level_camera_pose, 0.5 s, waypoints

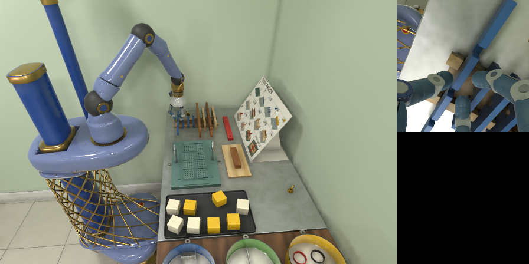R -137 772 1172, -5 100 0, 100 5 6, 25, tips 0 -21 147, 18 10 146, -18 10 146. Base. Camera 817, -1 60 80, 100 2 0
R466693543495600500600505506025t500500500i500500500m500500500 B500500500

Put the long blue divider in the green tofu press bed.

R466696543495600500600505506020t500505500i497499500m503499500
